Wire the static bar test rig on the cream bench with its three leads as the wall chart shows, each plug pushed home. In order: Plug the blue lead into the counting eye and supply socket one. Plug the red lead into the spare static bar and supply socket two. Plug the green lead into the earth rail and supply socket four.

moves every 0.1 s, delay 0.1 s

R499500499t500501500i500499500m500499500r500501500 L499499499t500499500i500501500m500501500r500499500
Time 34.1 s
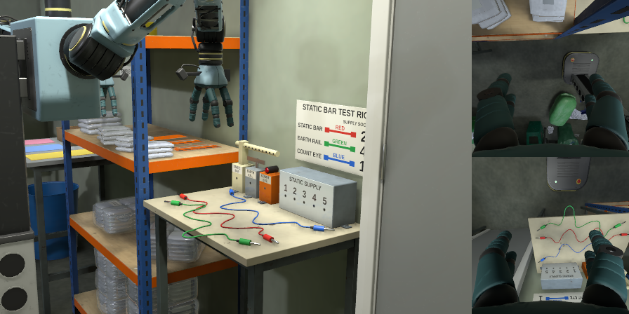C512 R481548584500600500449500586112t519434631i519566631m481566631r481434631e475466513 L386556697500600500551500414112t519566631i519434631m481434631r481566631e312494680

R499500499503501502500t500512500i500488500m500488500r500512500 L500500497499499499500t500488500i500512500m500512500r500488500
R500501500507502505500 L500502495497499498500
R500502502516505511500t500511500i500489500m500489500r500511500 L502504490492497495500t500489500i500511500m500511500r500489500
R501504504526508518500t500510499i500490499m500490499r500510499 L503506485487494492500t500489500i500511500m500511500r500489500
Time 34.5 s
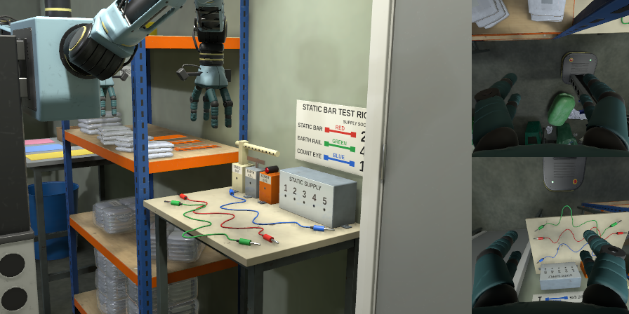C512 R481548585497600505450494586095t519445631i519556632m481556632r481444632e475468511 L387557696501600498552497415095t519555631i519444631m481444631r481556631e312494680

R501505506534511522500t500511500i500490500m500490500r500510500 L505507481484492490500t500489500i500511500m500511500r500489500
R501506507539513524500t500511500i500489500m500489500r500511500 L507506479483490489500t500497501i500506501m500506501r500494501
R501506508541515523500t500512500i500489500m500489500r500511500 L509506480483489488500t500484500i500526499m500526499r500474499
R500507509541517522500t500512500i500489500m500489500r500511500 L510505481482489488500t500497499i500503499m500503499r500497499
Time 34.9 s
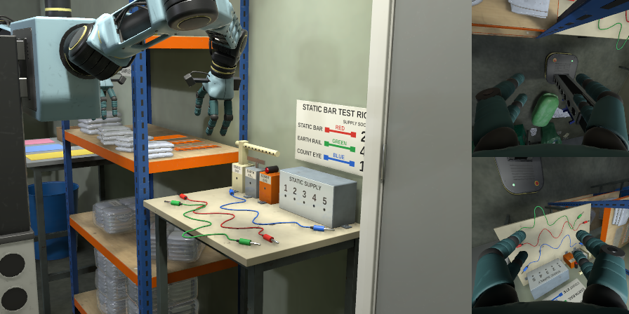C512 R481550588476587543467451581071t519457631i519545631m481545631r481455631e475484495 L389559690513597481558477422076t519546632i519454632m481454632r481546632e310494677

R499507510540520521500t500512500i500489500m500489500r500511500 L510505482482488488500t500499499i500500499m500500499r500500499
R498507511539523521500t500512500i500489500m500489500r500511500 L511505482482488489500
R498508512536527521500t500512500i500488500m500488500r500512500e466551476 L512505481482487489500
R498508514533530521500t500505500i500488500m500488500r500512500 L513505480482487490500
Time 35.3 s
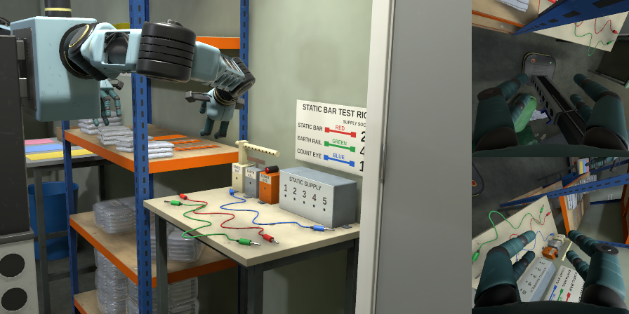C512 R480551593473551582500415553044t519472631i519532632m481532632r481468632e466507480 L393560684529589464563454438068t519543631i519458631m481458631r481542631e308495675

R499510518529533523500t500505500i500494500m500494500r500506500 L514505479482486492500e497507498
R499512523524534525500i500494500m500494500r500506500 L514505479482486493500
R497513531519531527500t500505499i500494498m500494498r500506498 L515505479481486495500
R495513538513526528500t500510497i500485495m500485495r500515495 L515506480481486496500
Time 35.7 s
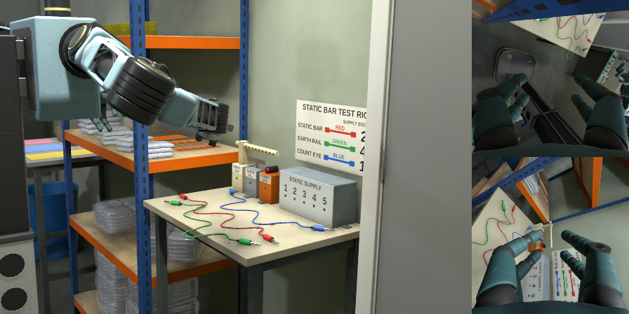C512 R481554599498516599537409516028t519479631i519523632m481523632r481477632e456523476 L398562677544577453566437459070t519543631i519457631m481457631r481543631e307496675

R493511542507520526500t500499500i500499500m500499500r500501500 L515506481481486498500
R492510542501514523500t500497501 L515505482481485500500
R492508538496508519500 L515505483481485502500
R493507533492504516500 L514504484481485504500
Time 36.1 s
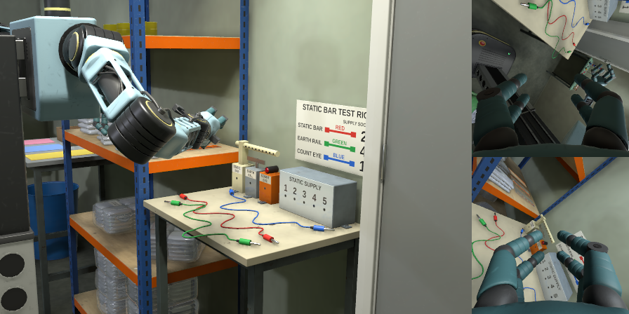C512 R480558613518510598564423496023t519480631i519519631m481519631r481481631e455541484 L404564670554564445570430486070t519543631i519457631m481457631r481543631e308498676

R493505526487500513500 L513504485481486505500
R494505521484498511500 L512504486481486505500
R495504516480497508500 L511505487481486506500
R495502512478497505500 L510505488482487507500
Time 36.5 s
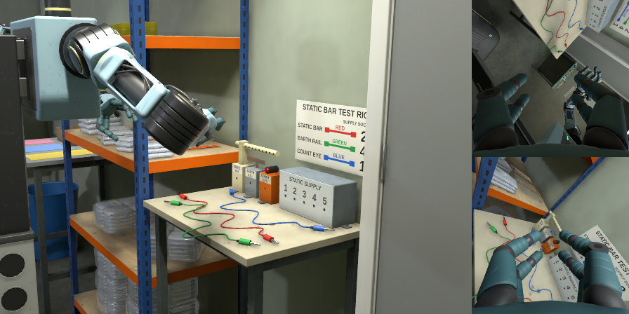C512 R477560623516526595575434505026t519479631i519521631m481521631r481479631e469539493 L409565665560555442574434513070t519543631i519457631m481457631r481543631e310499679

R494500509474495502500 L509505489482487509500
R491498506471493500500 L508505490482487510500
R489496503466490498500 L508505492482487510500
R487494500461486496500 L508505493483487510500
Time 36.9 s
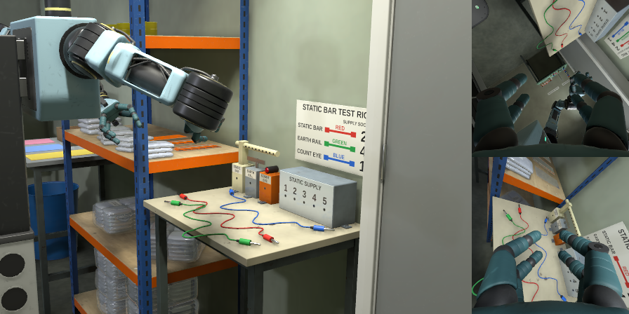C512 R476561627511552585575440527026t519479631i519521631m481521631r481479631e480530503 L412567662563549440576447537070t519543631i519457631m481457631r481543631e313500682

R486493498457483495500 L508505494484487510500
R486491495455481494500 L508505495484486511500
R486490493454480495500 L508505496484485511500
R487489492454480495500 L507505497484485511500
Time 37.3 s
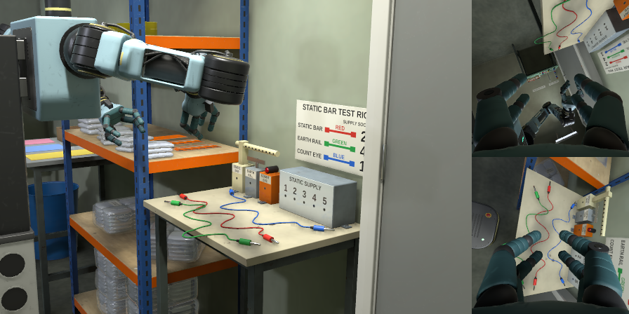C512 R471560625502586552563459565026t519479631i519521631m481521631r481479631e490520520 L415569660567545441574465558070t519543631i519457631m481457631r481543631e315501685

R488489493460483496500 L506504497487487509500
R491490494469487497500 L505503498490490507500
R494493495480493498500 L503502498494494505500
hold
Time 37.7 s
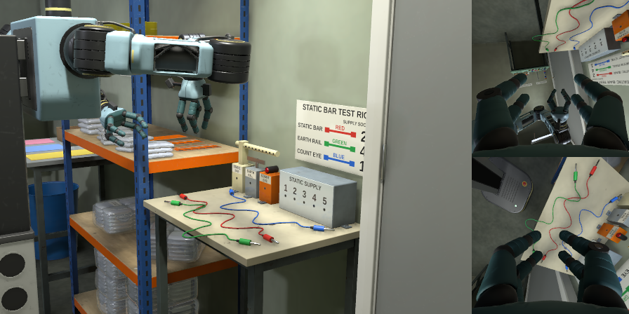C512 R468557622500599511547490587026t519479631i519521631m481521631r481479631e492511542 L417570660571544444567483572070t519543631i519457631m481457631r481543631e316501686

hold
R500499498
R500499499500500500500
hold
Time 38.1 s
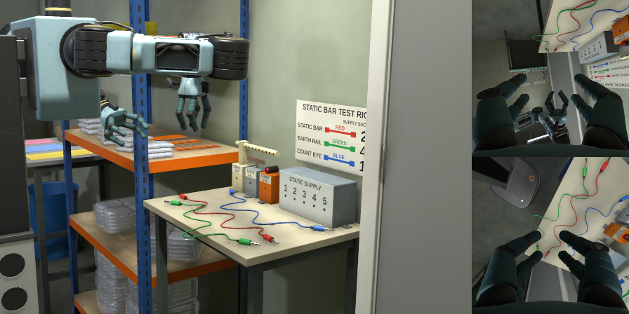C512 R468557622501600505546495589026t519479631i519521631m481521631r481479631e492510547 L418570660571544445567485573070t519543631i519457631m481457631r481543631e317501687

hold
hold
hold
R499500498 L499499497
R499500497 L499498497
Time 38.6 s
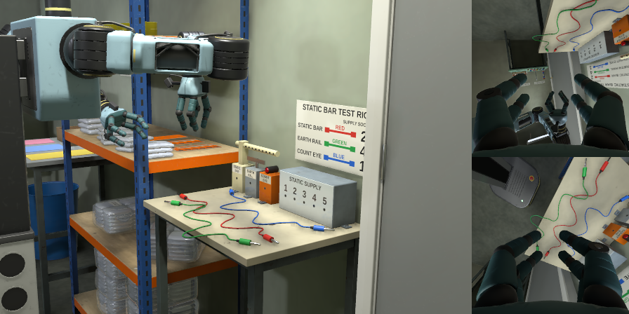C512 R468557622501600505546495589026t519479631i519521631m481521631r481479631e492510547 L418570660571544445567485573070t519543631i519457631m481457631r481543631e317501687

hold
L500499498
hold
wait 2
B501497501
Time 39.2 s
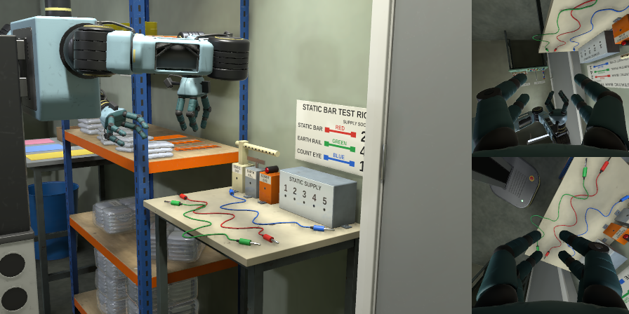C512 R467557622501600505546495589026t519479631i519521631m481521631r481479631e492510546 L418570660571544445567485573070t519543631i519457631m481457631r481543631e317501686

B505490504
B510480509
B515470513
B520461517
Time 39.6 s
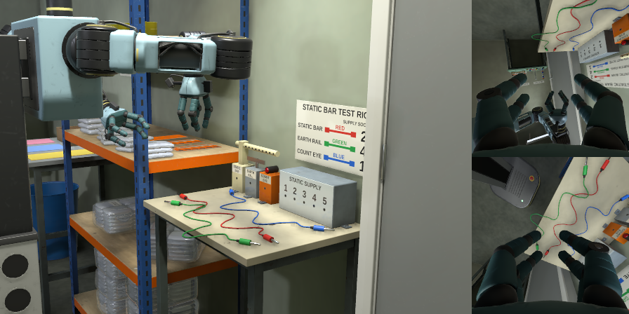C512 R470556621501600505545495589026t519479631i519521631m481521631r481479631e496510545 L420570658572543445566485574070t519543631i519457631m481457631r481543631e320501683

B524453520
B527448522
B528445524
B529443525
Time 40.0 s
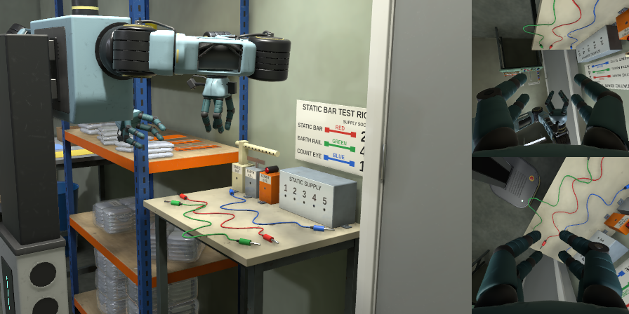C512 R487557614501600505539495592026t519479631i519521631m481521631r481479631e517510540 L435570648574544450561485578070t519543631i519457631m481457631r481543631e332501668

B530443525
B529445524
B527448522
B524453520
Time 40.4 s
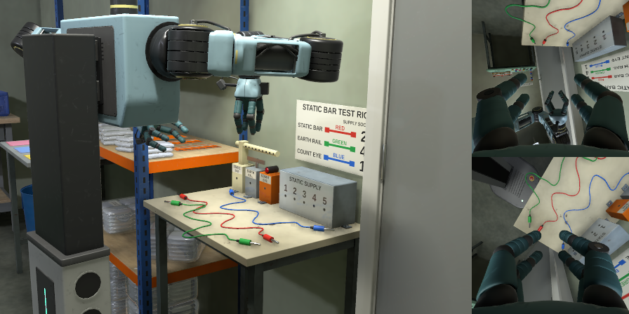C512 R508557608500600505532495595026t519479631i519521631m481521631r481479631e543510537 L454570638578544456555485582070t519543631i519457631m481457631r481543631e350501650

B520459518
B516468514
B511477510
B507487506
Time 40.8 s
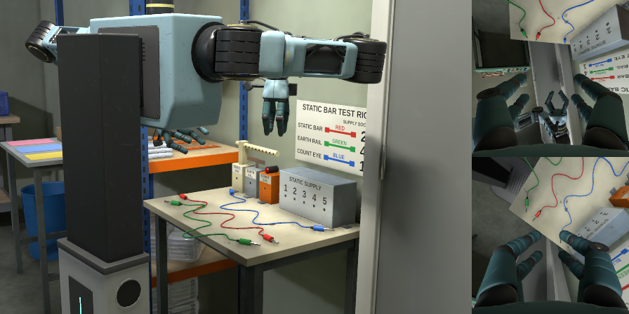C512 R525557603500600506527495596026t519479631i519521631m481521631r481479631e563510535 L468570631580544460551485585070t519543631i519457631m481457631r481543631e363501637

L496500501
hold
B498504498
B496510497
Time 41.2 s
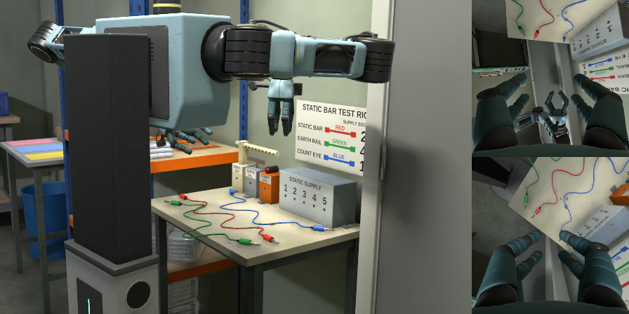C512 R526557603500600505526495596026t519479631i519521631m481521631r481479631e566510535 L470570630581544461550485585070t519543631i519457631m481457631r481543631e365501635

B497508497
hold
hold
hold
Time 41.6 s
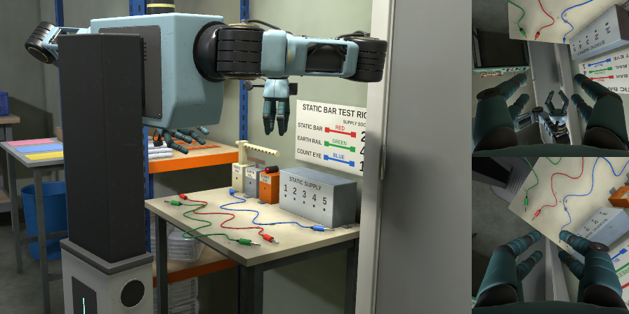C512 R524557605500600505527495596026t519479631i519521631m481521631r481479631e563510536 L467570632581544460550485585070t519543631i519457631m481457631r481543631e364501637

hold
hold
hold
hold
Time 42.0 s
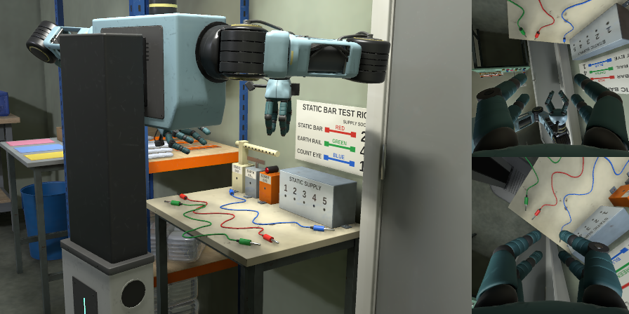C512 R525557604500600505527495596026t519479631i519521631m481521631r481479631e564510536 L468570631581544460550485585070t519543631i519457631m481457631r481543631e364501636

hold
hold
hold
hold
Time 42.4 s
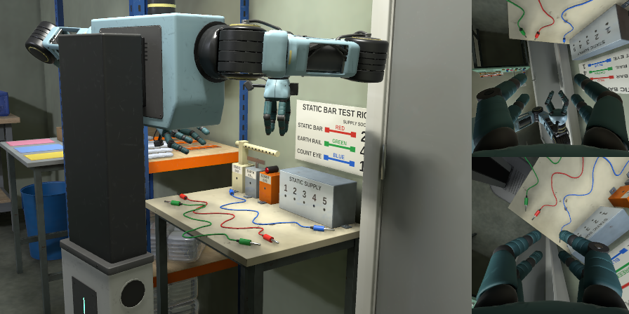C512 R524557604500600505527495596026t519479631i519521631m481521631r481479631e564510536 L468570631581544460550485585070t519543631i519457631m481457631r481543631e364501636

hold
hold
hold
hold
B499502499
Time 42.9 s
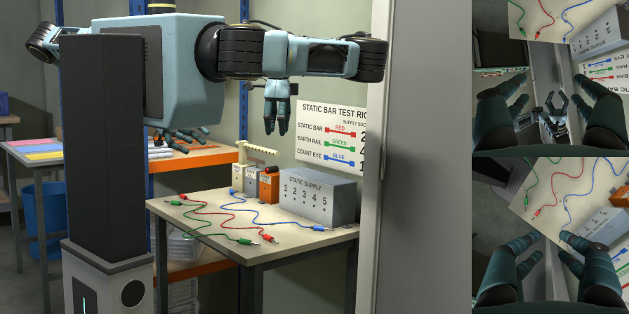C512 R524557604500600505527495596026t519479631i519521631m481521631r481479631e564510536 L468570631581544460550485585070t519543631i519457631m481457631r481543631e364501636

B498504498
B498505498
B498504499
R500501499 L500501499 B501498500
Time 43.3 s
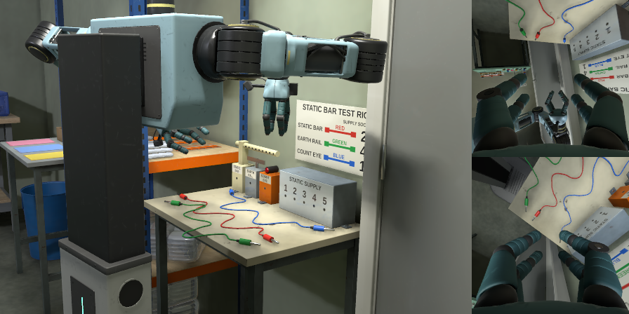C512 R523557604500600505527495596026t519479631i519521631m481521631r481479631e562510536 L467570632580544460551485585070t519543631i519457631m481457631r481543631e363501637

R501505498e500505500 L501504498e501505501
R504512497e500512500 L503511497e500512500
R502519497e500520501 L502518497e500520499
R497525499e499527502 L497526500e499527499
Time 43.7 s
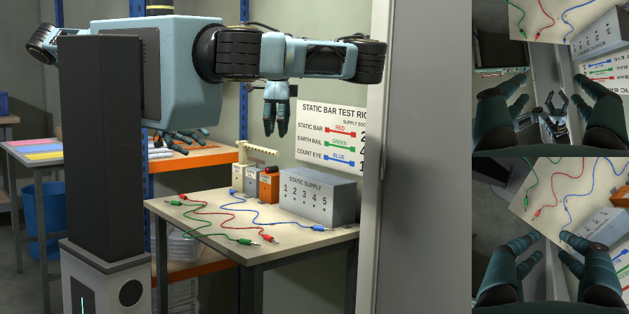C512 R525559604500600505527495596026t519479631i519521631m481521631r481479631e563512535 L468572631580544460551485585070t519543631i519457631m481457631r481543631e363503638

R496531500e500531501 L497532500e501531502
R498536500e500533500 L499536500e503533504
R501534499e500532500 L501534499e502532503
R502532498e500531500 L501532498e501531502
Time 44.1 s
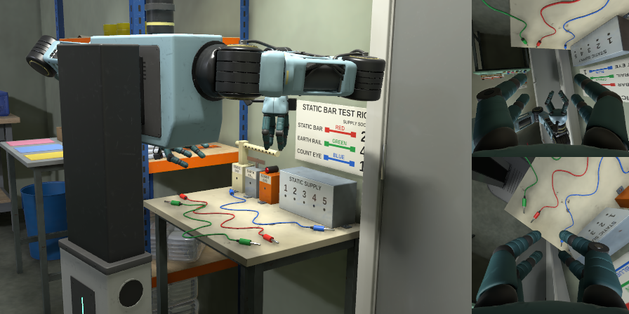C512 R523568604500600505527495596026t519479631i519521631m481521631r481479631e563521536 L467582632581544460550485585070t519543631i519457631m481457631r481543631e363512638

R501529498e500529500 L500529498e500529500
R499527498e500528500 L499527498e500528500
R499526498e500527500 L499526499e500527500
R499526498e500527500 L500526499e500528500
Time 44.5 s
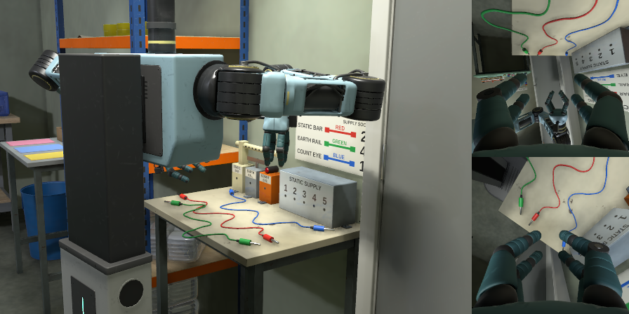C512 R524579604500600505527495596026t519479631i519521631m481521631r481479631e563531536 L468592631580544460551485585070t519543631i519457631m481457631r481543631e364522638

R500528499e500529500 L500528499e500530500
R501528499e500529500 L500527498e500528500
R500526499e500528500 L500526498e500527500
R500522498e500525500 L500522499e499525498
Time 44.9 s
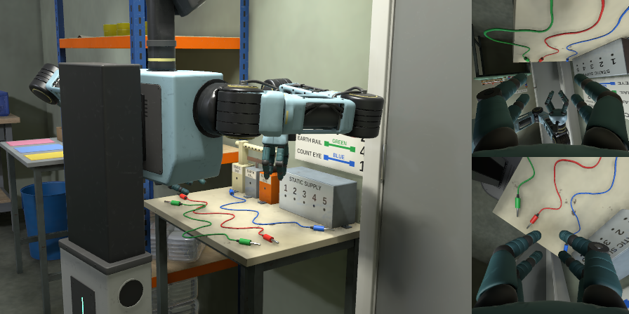C512 R524588604500600505527495596026t519479631i519521631m481521631r481479631e563540536 L467601631580544460551485585070t519543631i519457631m481457631r481543631e364532638

R500515498e500519501 L500515499e499520498
hold
R500503499
L500501498
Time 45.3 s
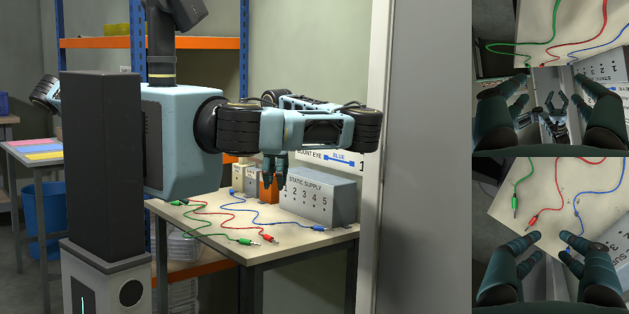C512 R524594604500600505527495596026t519479631i519521631m481521631r481479631e563547536 L467607632580544460551485585070t519543631i519457631m481457631r481543631e363538637

hold
hold
hold
R502502499 L501501506499496502500
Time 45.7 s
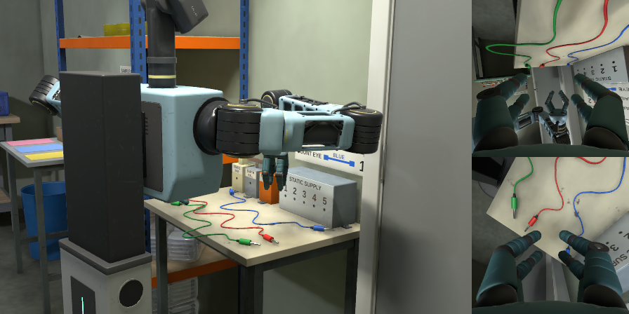C512 R524594604500600505527495596026t519479631i519521631m481521631r481479631e563547536 L468608631580544460551485585070t519543631i519457631m481457631r481543631e363539637

R504504500 L504502516498490504500
R508507501 L507503534496479507500
R511511502 L511503550494468510500
R513513503 L513504560492459510500
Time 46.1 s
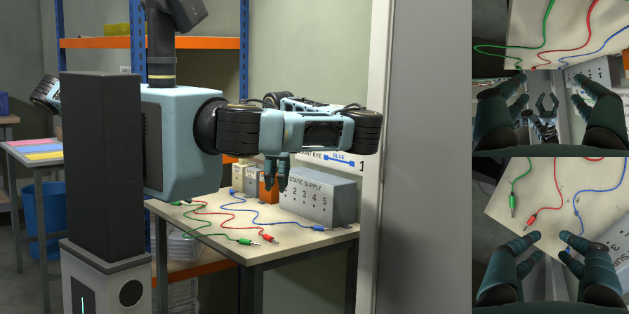C512 R526596605500600505527495596026t519479631i519521631m481521631r481479631e563548535 L469608639583547470538490592070t519543631i519457631m481457631r481543631e363538638

R514514503 L515504564492455509500
R514514504 L517504564494453506500
R514514504500499500500 L519503561496452504500
R515514504 L520502553498454503500
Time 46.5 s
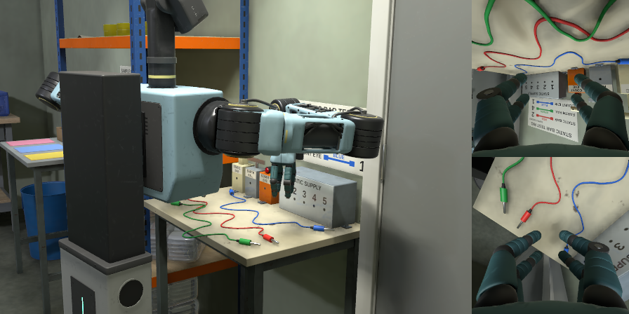C512 R530601606500600505527495596026t519479631i519521631m481521631r481479631e563550534 L475610661583555508491500600070t519543631i519457631m481457631r481543631e367536641

R515514504 L519501545498456504500
R514514504 L516501535498460506500
R514514503 L513501527497462509500
R514514503501500500500 L511501521496464512500
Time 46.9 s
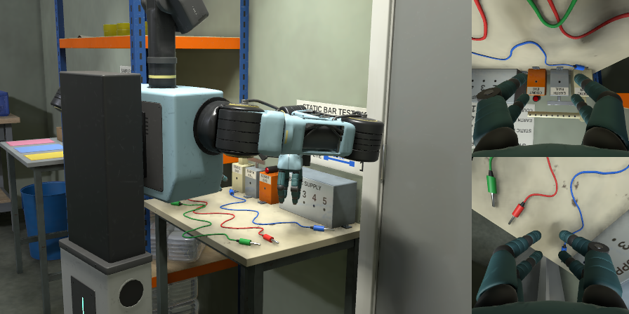C512 R535605608500600505526495596026t519479631i519521631m481521631r481479631e563552534 L481611677568559544445501583070t519543631i519457631m481457631r481543631e374542649

R514514504 L510500519494465514500
R514514504 L511499519490464516500
R513514504501499500500 L512500520485463517500
R513514504 L512500519479463517500
